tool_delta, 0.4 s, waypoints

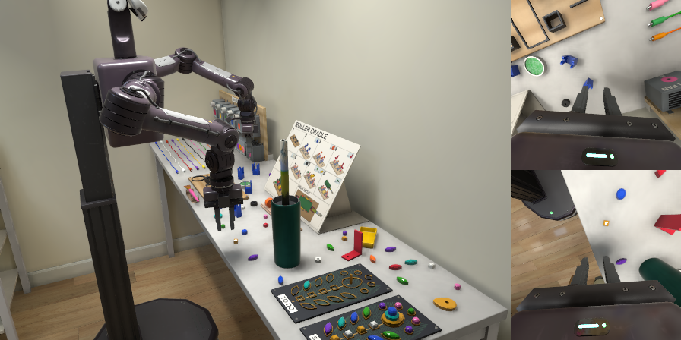R -118 564 1118, 0 100 -1, 99 0 14, 27. L -56 542 1831, 0 100 0, 5 0 100, 28. Base. Camera 1460, -2 33 94, 100 5 0

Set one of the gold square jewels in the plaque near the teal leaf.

R559528545501500523500 L500500500500500499500 B500500500
